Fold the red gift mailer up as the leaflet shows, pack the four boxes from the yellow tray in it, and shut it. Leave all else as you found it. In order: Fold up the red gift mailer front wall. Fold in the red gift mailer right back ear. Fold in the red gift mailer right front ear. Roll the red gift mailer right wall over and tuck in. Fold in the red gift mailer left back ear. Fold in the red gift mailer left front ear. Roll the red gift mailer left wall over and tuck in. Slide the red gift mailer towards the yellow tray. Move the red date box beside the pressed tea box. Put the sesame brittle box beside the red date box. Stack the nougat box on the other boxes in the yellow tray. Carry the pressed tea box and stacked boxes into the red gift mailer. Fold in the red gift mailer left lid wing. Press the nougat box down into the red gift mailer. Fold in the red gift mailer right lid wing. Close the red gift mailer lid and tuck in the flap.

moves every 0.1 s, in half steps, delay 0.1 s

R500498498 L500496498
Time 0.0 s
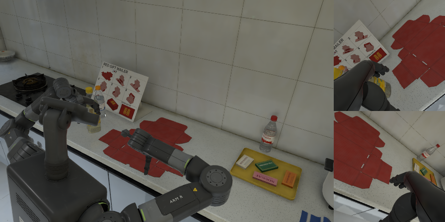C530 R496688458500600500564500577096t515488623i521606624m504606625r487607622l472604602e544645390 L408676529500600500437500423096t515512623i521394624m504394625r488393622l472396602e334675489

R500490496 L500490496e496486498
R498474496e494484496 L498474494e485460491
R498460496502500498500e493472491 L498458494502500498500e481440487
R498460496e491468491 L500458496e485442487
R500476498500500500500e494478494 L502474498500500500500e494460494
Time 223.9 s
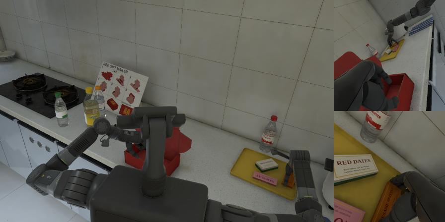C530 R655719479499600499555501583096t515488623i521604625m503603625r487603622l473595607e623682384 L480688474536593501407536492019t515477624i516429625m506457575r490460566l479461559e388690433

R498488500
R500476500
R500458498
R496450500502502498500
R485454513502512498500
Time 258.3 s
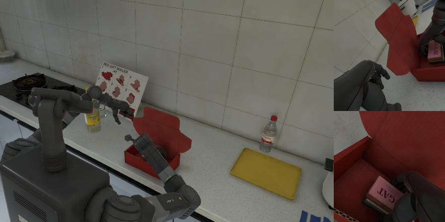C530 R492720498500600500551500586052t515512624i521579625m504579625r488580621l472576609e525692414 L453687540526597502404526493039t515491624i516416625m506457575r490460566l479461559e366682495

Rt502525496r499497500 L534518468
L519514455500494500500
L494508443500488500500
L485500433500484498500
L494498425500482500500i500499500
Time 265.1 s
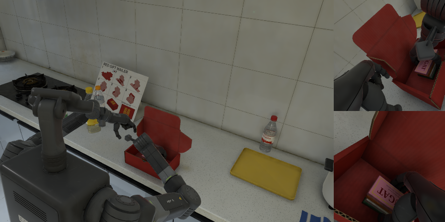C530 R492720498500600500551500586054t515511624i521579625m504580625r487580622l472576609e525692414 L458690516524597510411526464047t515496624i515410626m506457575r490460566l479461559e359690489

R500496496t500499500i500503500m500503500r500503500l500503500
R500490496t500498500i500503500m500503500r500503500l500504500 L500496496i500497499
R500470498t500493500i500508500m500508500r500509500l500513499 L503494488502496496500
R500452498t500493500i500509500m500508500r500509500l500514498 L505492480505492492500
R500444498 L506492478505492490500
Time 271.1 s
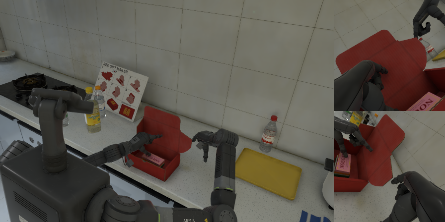C530 R546687485489597523460474588072t515488623i515605624m506543574r490540567l479539560e549679386 L493698505563562547450579463064t516506623i515396624m506457575r490460566l479461559e378719466

Lt501502500
Lt501501500
R492502501t500509502i500491502 Lt503502500
R474518502t500515502i500485502 Lt505503499
R456528497502502500500t500516501i500484501 Lt503503499
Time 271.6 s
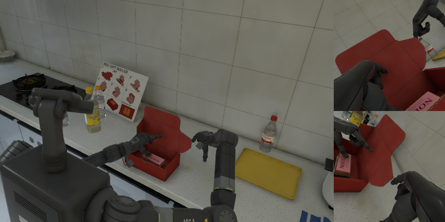C530 R544688485490597523460474588059t515495624i515597626m506543574r490540567l479539560e549681385 L493699505563562547450578463061t518503624i515396624m506457575r490460566l479461559e378719466

R450518476502508500500t500512500i500488500 Lt501504499
R451502456500514500500t500504500i500496500 Lt501504499
R441498455500518500500t500502500e510504447 Lt500504499
R432498469500522500500t500510500i501491500m500500499r500500498l500500499
R423498488500524500500t501522498i502480498m500500497r500500497l500500497 Li499499500
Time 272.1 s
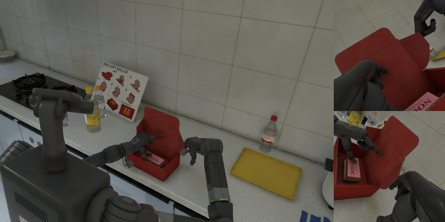C530 R531691478492596525471474592044t515506625i514587625m506543574r490540566l479539560e550684376 L493699504563561547451579463061t518503624i516397625m506457575r490460566l479461559e378719465

R421496506500528500500t502533494i503468494r500500497
R424496522500532500500t500493500i500507500m500500501r500500501l500500501
R429496535500536500500i499521502l500500502 Li499498499
R443496542500536500500t499479502i499528502
R456494547500534500500i500516499
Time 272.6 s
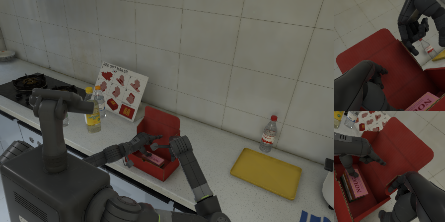C530 R512691483500597526502474597038t515511624i515585626m506543574r490540566l478539559e545688387 L493699505563562547451579463061t519503623i515398625m506457575r490460566l479461559e378719466

R470494548500532498500i500510499
R482496549500528498500i500506499 Li500498499
R497498546500518500500i500502500
R505498538500510500500i500499500 Lt499503500
R506498521i500498500
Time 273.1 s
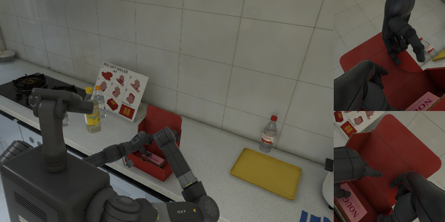C530 R509690494505597525521474594043t515509624i515591625m506544574r490540566l478539559e539689400 L493699505563562547451579463059t519503623i515401626m506457575r490460566l479461559e378719466

Ri501498500
hold
Ri500498500
Lt498504499
Ri500498501
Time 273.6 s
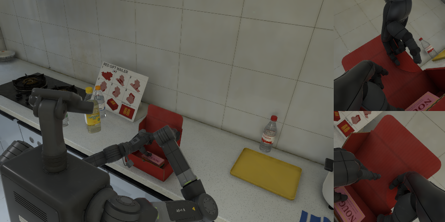C530 R509690496505597526522474594041t515509624i515586625m506544574r490540566l478539559e538688402 L493699505563562547451579463059t519502624i515401626m506457575r490460566l479461559e378719466

Ri500499501
hold
Ri499500500
hold
hold
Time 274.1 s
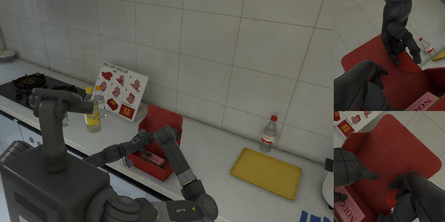C530 R509690496505597525522474594039t515509624i515584626m506544574r490540566l478539559e538688402 L493699505563562547451579463059t519503624i515401626m506457575r490460566l479461559e378719466

hold
Lt499504499
hold
Ri500502499
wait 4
Ri500503500
hold
R497498492500498500500 Lt500504500
R494498471500494500500
R496498450500490500500
R506500442500482500500 Lt499504499
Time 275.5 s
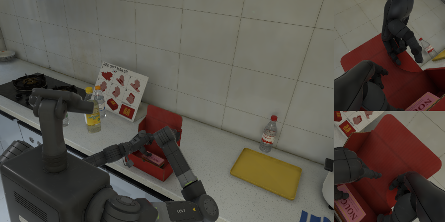C530 R508690492505597526519474595040t515509624i515585625m506544574r490540566l478539559e540689398 L493699505563562547451579463059t519503624i515401626m506457575r490460566l479461559e378719466

R518498447500476500500
R525498460500476500500i500500501
R526498470500480500500
R524500478500484500500i500499500
R521498484500488500500
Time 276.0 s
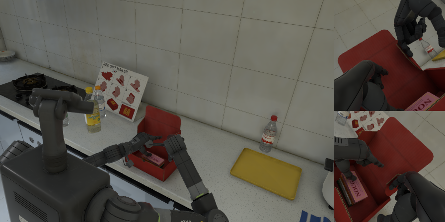C530 R513690482501596527502473596041t515509624i515586626m506544574r490540566l478539559e546688385 L493699505563562547451579463059t519503624i515401626m506457575r490460566l479461559e378719466

R521498488500492500500i500499499
R521498490498492500500i500499500
R525498490500490500500
R525498492500488500500
R516498495
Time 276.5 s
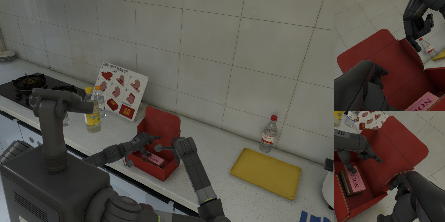C530 R520690478498596526492473596040t515509624i515584625m506544574r490540566l478539559e549686377 L493699505563562547451579463059t519503624i515401626m506457575r490460566l479461559e378719466

hold
hold
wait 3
R496500498
hold
hold
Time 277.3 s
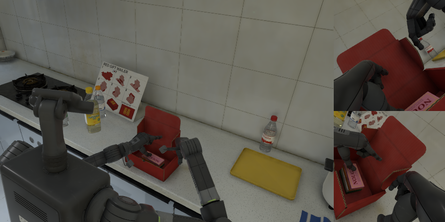C530 R521690478497597526490474596040t515509624i515584625m506544574r490540566l478539559e549686377 L493699505563562547451579463059t519503624i515401626m506457575r490460566l479461559e378719466

hold
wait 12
R513502489496494500500 L489484487t497491502i500503500
R527506482492490499500 L482466475t497487501i500508500
R537508493490484503500 L480444468502498506500t497486500i500508499
R537510513487480507500 L484434469503496514500t499492499
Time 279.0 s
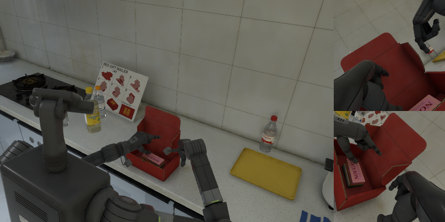C530 R526692475495598521483478596040t515509624i515584625m506544574r490540566l478539559e550684374 L490693501562563548450578463043t516491625i515409626m506457575r490460566l479461559e378718467

R539510535487480513500 L488436475504494522500t499491499i500507499
R542510549485482515500 L494442479504492530500t500490500i500511500e554452552
R540508551485482515500 L497446484501492534500t500490500i500513500
R537508547485484515500 L499438484499494536500t500492500i500512500
R521510538483486515500 L503426486494496530500t500499500i500511500e589424547
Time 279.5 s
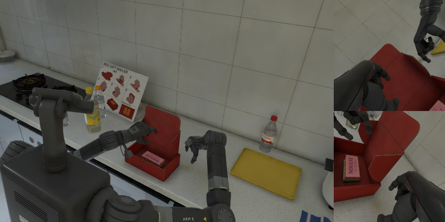C530 R537695486479598506469488594040t515509624i515584625m506544574r490540566l478539559e547680391 L488678496540575552433563461023t515478624i515424625m506457574r490460566l479461559e393706479

R506508531483486515500 L511408491488498523500t500499500i500505500e582394558
R490508531481488515500 L523400494485500517500t500502500i500501500e567366563
R475508534481490515500 L533400494483500513500t501491498i501509498m500500499r500500499l500499499e554354554
R463512535485492511500 L544406499481500513500t500499500i500502500m501500500r500500501l500499500e547352538
R457518533490494505500 L556418506481500513500t500495499i500505499r500499500e541362521
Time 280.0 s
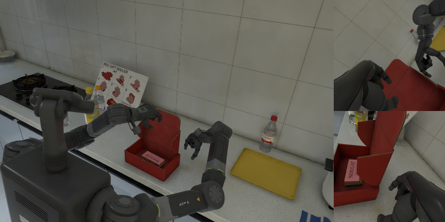C530 R533698495466593487460498592040t515509624i515584625m506544574r490540566l478539559e540674409 L496654494526587541424545453013t515473623i516433624m506457574r490460566l478461559e411672493

R458520523 L561448521483500509500t501486497i502514497m500500498r500499498l501500498e527392510
R461522513 L562478535488500505500t500498500i500502500m499500500r500500499l501500500e522434500
R463524507 L559498548492500503500t500506502i499494502r500501501e523470492
R465520505 L553502548494500502500i498490502
R478512502 L532502532r500500501
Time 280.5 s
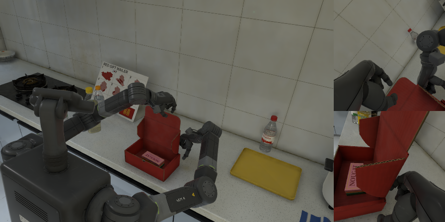C530 R524704499466593484459500591040t515509624i515584625m506544574r490540566l478539559e536677412 L511648503520593532422534448014t515474624i515433625m506457574r490460566l479460559e418654492

hold
hold
hold
hold
R498498498
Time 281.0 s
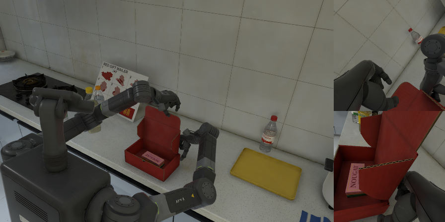C530 R523705499466593485459500591040t515509624i515584625m506544574r490540566l478539559e536678412 L513648504520593531422535448017t515476625i515431625m506457574r490460566l479460559e419654492

hold
L496498502
hold
hold
hold
R494496496 L498516502t500493500i500505500
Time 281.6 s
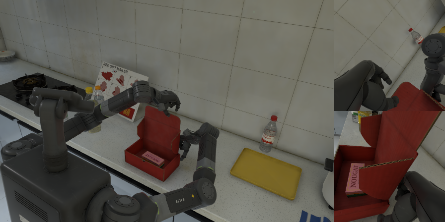C530 R523705499466593485459500591040t515509624i515584625m506544574r490540566l478539559e536678412 L513649505520593532422535448017t515476625i515431625m506457574r490460566l479460559e419655492

R491496491 L500532506
R491498489500502500500 L502542506t500493500i500505500
R491498489 L504538506500502500500t499494500i500505500
L502522502t499495500i500505500
L498506500t500494500i501505500
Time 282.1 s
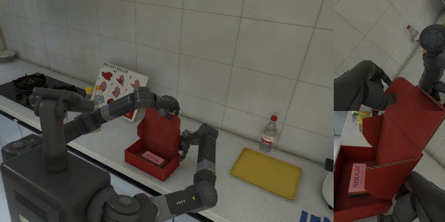C530 R521705497466593485460500591040t515509624i515584625m506544574r490540566l478539559e537680409 L514657506520593531421535449005t515467625i515438626m506457574r490460566l479460559e417661492

Lt500494500i500505500
Lt500494500i500505500
Lt500494499i500505500
Lt501493498i501506498
Lt502484494i503515494m501500498r500500497l500500498
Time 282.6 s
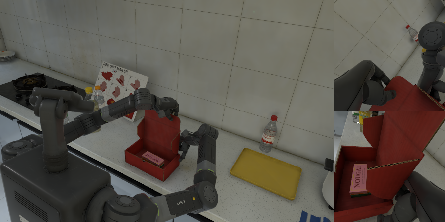C530 R521705497466593485460500591040t515509624i515584625m506544574r490540566l478539559e537680409 L514658506521593531421535449000t515462625i516442626m506457574r490460566l479460559e417661492

Lt503475489i505523489m501500497
Lt502473488i504523489m500500497r500500497l500500497
Ri500501500 Lt502473488i505523489m500500497r500500497
Lt502474488m500500497r500500497l501499498
L498496500502500498500m500500497r500500497l501499498
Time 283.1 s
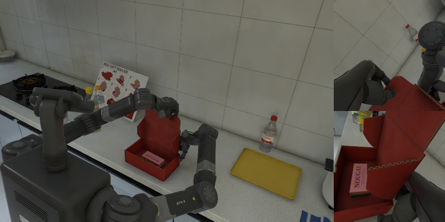C530 R521705497466593485460500591040t515509624i515584625m506544574r490540566l478539559e537680409 L514658506520593531421534448000t516459625i516445625m506457570r490460562l479460556e417661492

L496498498513500491500m500500497r500500497l500499498
L492500493525500482500
Ri500499500 L491500489532500478500m500500497r500499497l500500498
R496498498 L489500489534500478500
L487502485532500478500m500500497l500499498e469530506
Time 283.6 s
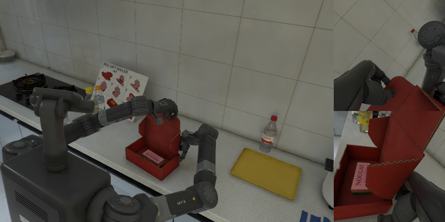C530 R521705497466593485460500591040t515509624i515585625m506544574r490540566l478539559e537680409 L513658505530583547427551456000t516459624i516445625m506456566r490460558l479459553e412667493

Ri501499500 L485504481532502478500
L486506479534502478500t502474488m500499498r499499499
Ri501499500 L484510477534500478500
L482512475534500478500
L480518470532500480500r500498499
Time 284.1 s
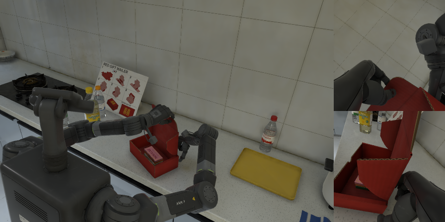C530 R521705497466593485460500592039t515509624i515583625m506544574r490540566l478539559e537680409 L510659501544559567439575474000t516459624i516445625m507455563r490458556l478458551e405677493

Ri501501500 L478524468529500482500e475544492
Ri501502500 L479530464527500484500e477542492
L480534466523500486500
Ri501503500 L480538468521500490500t502477489
L482542471519500491500
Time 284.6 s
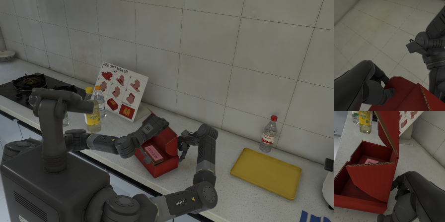C530 R521705497466593485460500592039t515509624i515583625m506544574r490540566l478539559e537680409 L504663493551534579452588493000t515456623i516444625m507455563r490457556l478458551e400687491

L484546471517500491500
Ri500502501 L486552475515500493500t503480491i505525488
Ri499500500 L488554479512500495500e483528487
Ri499499500 L491552483510500495500e487524487
L491548483508500495500e489522487
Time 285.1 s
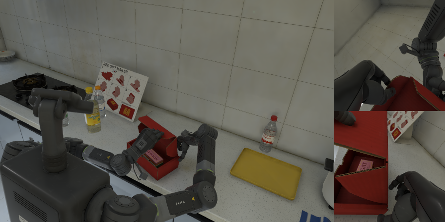C530 R521705497466593485460500591040t515509624i515585625m506544574r490540566l478539559e537680409 L500672486554517582460591507000t517457624i516444625m507455563r490457556l478458551e395696487

L495534490t500477489e493516489
L500518496
hold
hold
hold
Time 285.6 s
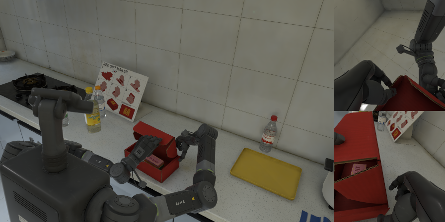C530 R521705497466593485460500591040t515509624i515585625m506544574r490540566l478539559e537680409 L499676484555512583463592510000t517458624i516444625m507455563r490457556l478458551e394698486

hold
R502498498 Lt498477489i505525488
hold
hold
R500496500
hold
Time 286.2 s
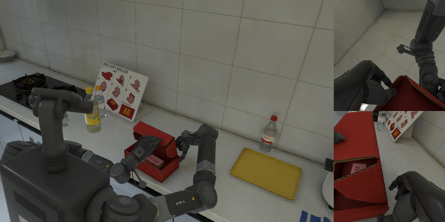C530 R521705497466593485460500591040t515509624i515585625m506544574r490540566l478539559e537680409 L499676484555512583463592510000t517458624i516444625m507455563r490457556l478458551e394698486

R498498498 L502510500t498483493i504519492
R499498492500504500500 L496514500496504506500t499494498i501507498
R497498486500506500500 L490518497493508508500t500501500i500499500
R497498482500508500500 L488520497489508511500t500501500
R493498483500508500500 L490520501483506515500t499502500i500501499
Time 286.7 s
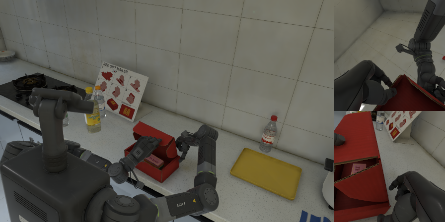C530 R521705495465593486463500593040t515509624i515585625m506544574r490540566l478539559e539681406 L497678483558517580461591509000t518459624i515438626m507455563r490457556l478458551e391697487

R495498490 L496522506483504515500t500503500i501502499
R496496496 L499526508485500513500t499508500i500500499m500500502r500501501l500501501
R498486498 L499524508487498509500t498514500i500495498r500501502l500500503
R496470496 L498518506489498507500t498517500i500489498m500501507r500502506l501502505
R494458494 L498514506491500507500t499514500i501490498m500501504r500501504l500501503
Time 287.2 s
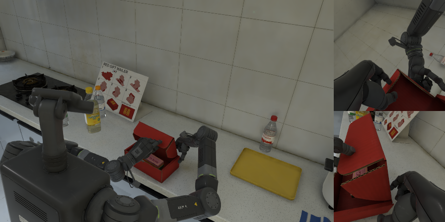C530 R520702493465593487465500594040t515509624i515585625m506544574r490540566l478539559e540681404 L497683484557531576453588499017t516472624i514425625m507456566r490458558l478459554e389698487

R493456491500500498500 L498512504491500507500i502494498m500500506r500501506l501502504e500492506
R491456489502500496500 L498510502491500507500m500500505r500501505
R489456487502498494500 L498510500493500508500i502503500m500500505l501501503
R487456485502498494500e512478495 L498510502493500508500i502506501r500500502
R485460487502498494500 L498510502491498507500i502508501
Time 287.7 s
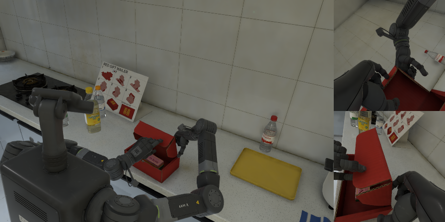C530 R519692491468594488464500593040t515509624i515585625m506544574r490540566l478539559e542678404 L496685484556537574450586495030t515480624i514415624m507456574r490460565l479461559e388697488

R489476491502498496500 Li502510501l500500501
R494490496 Li502511501
Ri501498500 Li502512500
Li501512500
Li501512499
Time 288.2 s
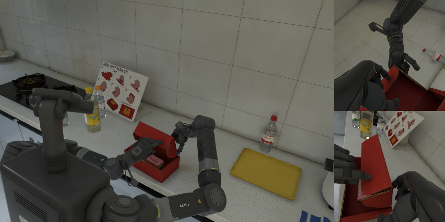C530 R517688489470595489464500593040t515509624i515585625m506544574r490540566l478539559e543675403 L496685484555540573448585493027t515481624i516421625m507456574r490460566l479461560e389697488

Ri501498500 L500506504
R496500498500500498500 L498508502498500504500i501509499
R489508491505500492500 L494512498491500507500i500509499
R481516485509500489500i500497500 L489518491487498513500
R485514487 L485522487483498515500
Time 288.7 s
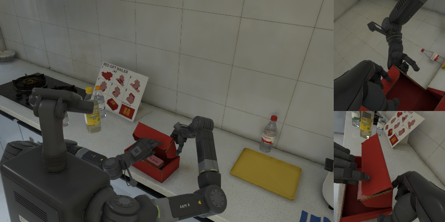C530 R516689488474596493464498593040t515509624i514585625m506544574r490540566l478539559e544677401 L495686482555544571446583490025t515481624i515425625m507456574r490460566l479461560e388697487

R491512491502500496500i501497501 L485524489481498517500
R490516495503500492500 L485526491476498520500
R488520495507500488500 L483528489474498522500i500504500e508496501
R490516495 L486522493481498517500
Li500500501
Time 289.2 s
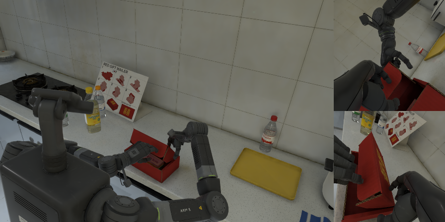C530 R514693487480598498464495593039t515509624i515584626m506544574r490540566l478539559e545680397 L491692477548563561435572477022t515480624i516430625m507456574r490460566l479461560e389697487

Li500498501
Ri501499500 Li499496501
R498504498500500498500 L500506504498498504500i499495500
R494512498505500492500 L496512500494498506500i499494500
R490520497509498489500 L494518496491498509500i499494500
R490518497 L492522493489498511500i499494501
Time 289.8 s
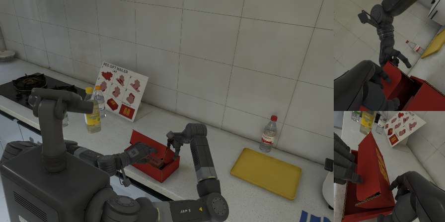C530 R514694487483599501464493593040t515509624i515584625m506544574r490540566l478539559e545681395 L490693476546566559434570474023t515480624i515427625m507456574r490460566l479461560e389697487

R492512495500498496500 L492520493487498511500
R492512495500500494500 L492522493487498509500i500493501
R490512493501500490500 L492526495487498509500i500494500
R489512491497500490500 L492528495489498509500
R488512493493500491500 L494526496493498508500i500494500
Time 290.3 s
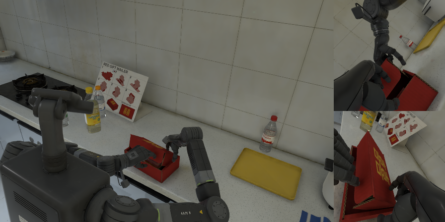C530 R513696486490599505464492593040t515509624i515585625m506544574r490540566l478539559e545682394 L488699474541574553429562467025t515480624i515424625m507456574r490460566l479461560e389699485

R488512493490500495500 L494526494e496504498
R490512493490498497500 L492522493498500502500
R489512491490498497500 L490512495
R487512489488498495500i503497500 L488504493
R487512489488498495500 L488500493
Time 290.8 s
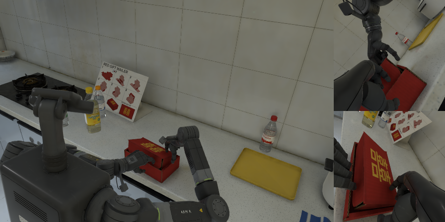C530 R512697485493600500464497593040t515509624i514586625m506544574r490540566l478539559e545681395 L487704472539576551428560466025t515481624i515424625m507456574r490460566l479461560e388700485

R487512489490498497500i504495500 L488498495
R487512489490498497500 L486498495
R489514489490498497500i503494500 L482494497
R491512489492498497500 L472488502i500499500
R493512491494500498500i501496501 L459480513i500504500
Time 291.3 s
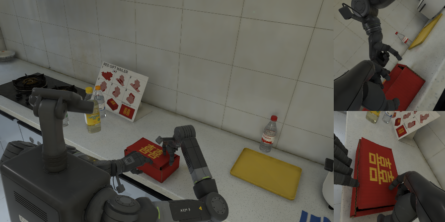C530 R509699483496600493464505593040t515509624i516584625m506544574r490540566l478539559e545681397 L483703470539577551428560466028t515481624i515419625m507456574r490460566l479461560e386701484

R492512493494500498500i500497501 L450474522i500506500
R492512493494500498500 L448472530i500506500e442470522
R496508496i499499500 L464482519i500503500e461476517
L485492507
Ri499500500
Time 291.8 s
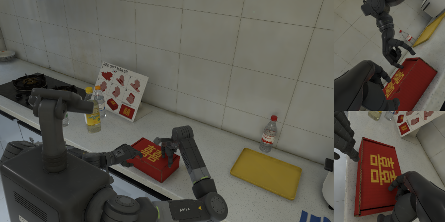C530 R508701482497600491464508593038t515509624i516582625m506544574r490540566l478539559e544681397 L472698475539577551428560466025t515481624i515425625m507456574r490460566l479461560e374696488

Ri500501500
hold
Ri500502500
R500500496t500496500i500507500 L489492513492500499500t500506500i500495500
R500486496t500490500i500514500 L471482536480502499500t500511500i500489500
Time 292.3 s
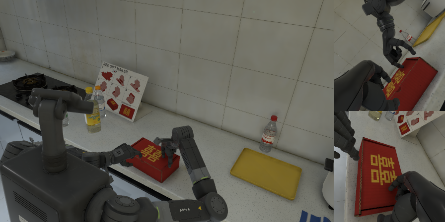C530 R508701481497600491464507593039t515509624i515582625m506544574r490540566l478539559e544681397 L472698476539577551427559465025t515481624i515425626m507456574r490460566l479461560e374696488

R498470500i499515500 L458472555472504498500t500516500i500484500
R496458500i500508500 L451466565468506498500t500515500i500485500e393426512
R507452490502504500500i499500500 L449464568470508502500i500491500e393414506
R526442476508510499500i500497500 L450464575475510506500e402412499
R543444463514516499500 L454466579479510510500
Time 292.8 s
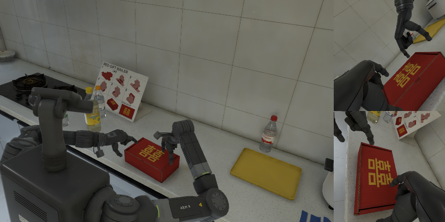C530 R510691479497600492467506594055t515499624i515595625m506544574r490540566l478539559e546676397 L460690493539588526424547455054t515501624i515406626m507456574r490460566l479461560e348676491

R551458456518520499500 L458468579481512513500
R556472452518522499500 L462468583485514515500
R556480454520522499500 L466472584489516515500
R556488454520524499500 L470472586493520518500
R554494452518524499500 L474476584497522520500
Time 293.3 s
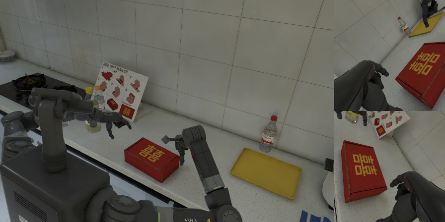C530 R525683469498599510487489599055t515499624i515594625m506544574r490540566l478539559e553676376 L449683515529595511413531461055t515501624i515406626m507456574r490460566l479461560e338662490

R541496463514518499500 L481480563499518518500
R519496481 L490490529
R504498494
R498498500500500500500
hold
